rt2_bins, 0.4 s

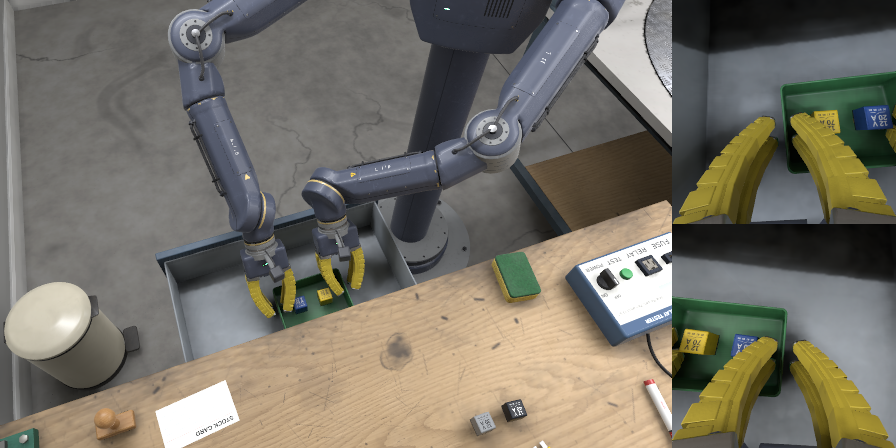R 701 -314 777, 49 30 -82, 52 -85 0, 18. L 617 -177 776, 48 30 -82, 52 -86 -1, 18. Camera 1111 -136 1809, -54 -8 -84, -19 98 3

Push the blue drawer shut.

0 116 107 176 128 128 128 216 112 129 180 127 128 125 216
